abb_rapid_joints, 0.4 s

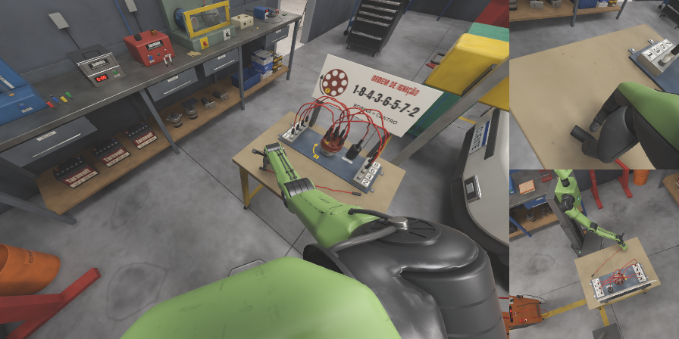R joints 34 8 39 -51 35, 614 -245 21, -13 25 -96, 79 -56 -25, 8, tips 16 31 124, 15 63 126, 7 45 63, -11 43 56. Torso joints 876. Base. Head -18 56. Camera 118 -22 800, 53 -17 -83, -31 -95 0
MoveAbsJ [34.4,7.8,39.4,-51.3,35.3], vmax, fine, tool0;
g_MoveTo 8.0;
Set_thumb [16.3,30.7,124.2];
Set_index [15.4,62.6,125.7];
Set_middle [6.6,44.8,62.5];
Set_ring [-10.7,43.0,55.6];
Set_torso [876.4];
Set_base [0.0,0.0,0.0];
Set_head [-18.1,56.0];

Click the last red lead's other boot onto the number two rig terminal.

MoveAbsJ [31.8,9.5,50.6,-64.0,34.9], vmax, fine, tool0;
g_MoveTo 8.1;
Set_thumb [15.3,30.1,124.2];
Set_index [15.4,63.8,125.7];
Set_middle [6.6,42.6,70.6];
Set_ring [-9.7,41.3,62.8];
